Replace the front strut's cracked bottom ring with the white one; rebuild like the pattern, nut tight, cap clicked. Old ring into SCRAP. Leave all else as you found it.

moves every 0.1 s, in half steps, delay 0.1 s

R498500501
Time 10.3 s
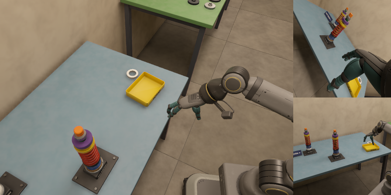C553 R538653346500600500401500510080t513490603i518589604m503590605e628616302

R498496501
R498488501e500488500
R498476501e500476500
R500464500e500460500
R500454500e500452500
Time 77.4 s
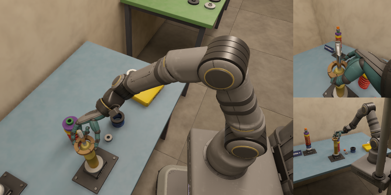C553 R458651321492571430401500512038t512505604i513574605m506537553e544572326

R498390501
R500390503
R507394515498502501500
R517404535497506500500
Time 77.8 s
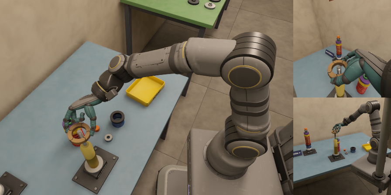C553 R458632322492571430401500512038t512505604i513574605m506537553e553568324

R533436568499512498500
R546470597500518500500
R555498615500522500500
R557506621500522500500
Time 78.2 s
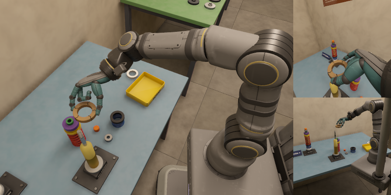C553 R465624336485571431402500521038t512505604i513574605m506537553e559567324

R557510621500522500500
R557512621500522500500
R556516619500522500500t502515499
R556522616500522500500
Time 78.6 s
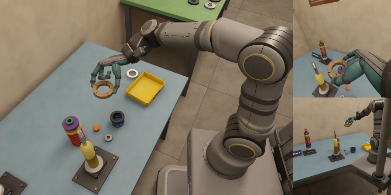C553 R475626358475571434406500535038t512505604i513574605m506537553e560567327

R555534615500522500500
R554546610500522500500
R550560606500520497500
R548572600500520497500
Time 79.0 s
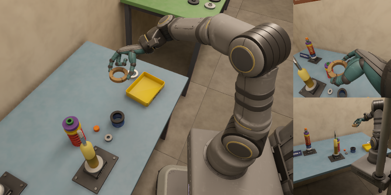C553 R484633378467570437412500547038t513505604i513574605m506537553e556569333

R543584591502520499500e457532555
R540594583500518500500
R536604571500516500500
R531610565500514500500
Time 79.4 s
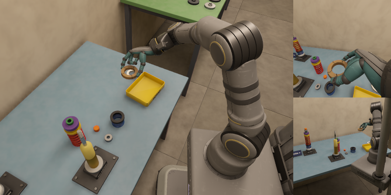C553 R492649393460571441417500556038t513505604i513574605m506537553e549576344

R529614559500514500500
R526616556502514499500
R528618555502514499500
R526616553502514499500
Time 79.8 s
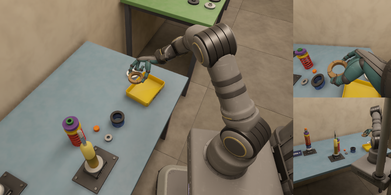C553 R497670404456571445422500563038t513505604i513574605m506537553e544587356

R528616555500514500500
R526614553500514500500
R523604548501512502500
R518586539503510500500
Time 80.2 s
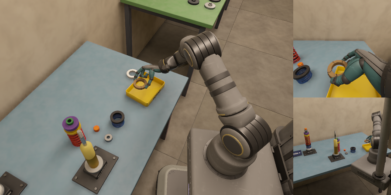C553 R501690413451570448427500569038t513505604i513574605m506537553e543602368

R511552524
R506524511502504499500
hold
hold
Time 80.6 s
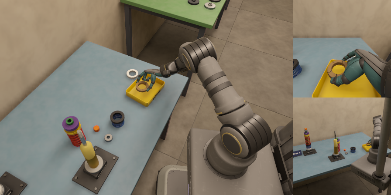C553 R503697416450571450429500571038t513505604i513574605m506537553e544607371

hold
R506518511503500498500
R512538519503500495500e497536512
R512552519503500495500e497546515
R507550509
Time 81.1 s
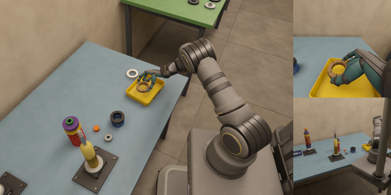C553 R504701418451572451429500571038t513505604i513574605m506537553e543612373

R502546503
R500544500
R499530498
hold
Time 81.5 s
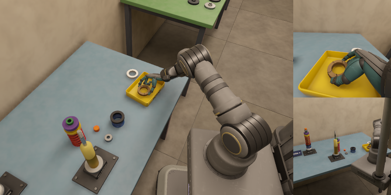C553 R505710419452573451429500571038t513505604i513574605m506537553e544618375

R500502500
R500500500
hold
Rt500512500i500489500
Rt500504500i500496500
R502500499t500499500i500501500
Rt500499500i500501500
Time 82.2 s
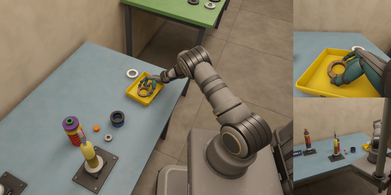C553 R505711419452573452429500571040t513504604i513575605m506537553e544618375

Rt500498500i500502500
R499498498t500498500i500502500
Rt500495500i500505500m500500501
Rt500490500i500510500m500499505
R500494500m500499506
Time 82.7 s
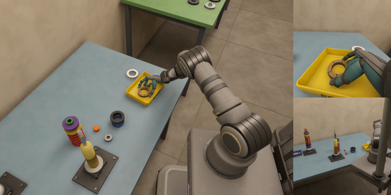C553 R505710419452573452429500571047t513499604i513580605m506537554e544618375

R498474501m500499506
R497450502m500500504
R495430504500502500500m500500503
R495426509502508499500
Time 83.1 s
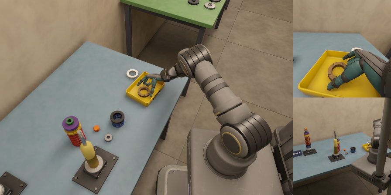C553 R505705419452573452429500571057t513492604i513587605m506536561e544613373

R491438525502520499500
R487458541502532496500
R481476553501540494500
R479488557501544494500
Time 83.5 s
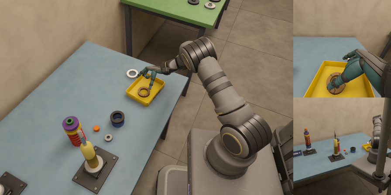C553 R503695424447574459439501580057t513492604i513587605m506536562e543605370

R478496556503546495500
R478500553503546495500
R480504552503546495500
R480508552503544495500e474508487
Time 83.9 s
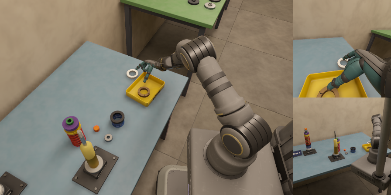C553 R499694435440576476464501593057t513492604i513587605m506536562e541604368

R480516549503544495500
R479520547502544493500
R480526546502546493500
R479526542502542496500
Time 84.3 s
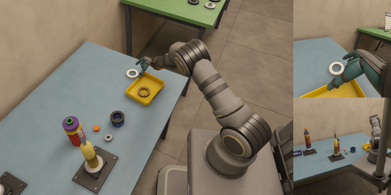C553 R496697444439579493490501599057t513492604i513587605m506536562e536608366

R487522528502530496500
hold
R500502503502504499500
hold
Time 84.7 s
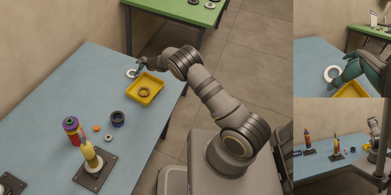C553 R494701449440580504507500600057t513492604i513587605m506536562e533611365

hold
hold
R488518501t500505501i500495501
R478538502t500507501i500493501
